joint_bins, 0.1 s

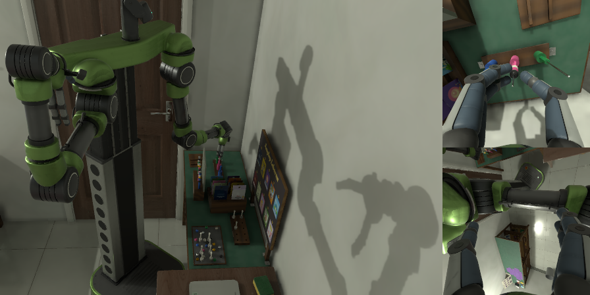R joints 58 78 109 4 108 -3, 188 -404 1668, -23 36 -90, 56 -71 -42, 126, tips 0 -75 146, 12 74 147, -12 74 147. L joints 83 3 78 -27 -52 -140, 87 662 856, -5 -6 -100, -40 92 -3, 13, tips 0 15 146, 12 -15 147, -12 -16 147. Torso joints 797. Base. Camera 1021 -940 2165, -42 71 -56, 83 55 9

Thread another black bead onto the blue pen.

128 128 128 128 128 128 255 128 128 128 128 128 128 128 128 128 128 128 129 128 127 127 28 128 128 128 128 128 127 128 128 128 128 128 128 128
